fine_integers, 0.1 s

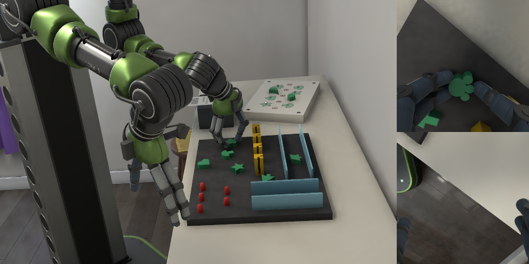R 665 -124 175, 0 0 -100, 100 0 0, 126, tips 0 -75 146, 12 74 147, -12 74 147. L 380 307 35, 0 0 -100, 16 99 0, 24, tips 0 21 146, 12 -20 147, -12 -21 147. Base. Camera 1334 -499 656, -73 53 -42, 63 77 -11
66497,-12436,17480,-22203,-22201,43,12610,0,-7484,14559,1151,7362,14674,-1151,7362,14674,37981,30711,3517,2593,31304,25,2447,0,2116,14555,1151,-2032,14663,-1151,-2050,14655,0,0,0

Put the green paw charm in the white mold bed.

66533,-12415,17457,-22209,-22207,55,12610,0,-7483,14560,1151,7361,14675,-1151,7361,14675,37983,30725,3439,2592,31305,22,703,0,16,13555,1152,-432,14063,-1151,-550,14055,9,-23,-1
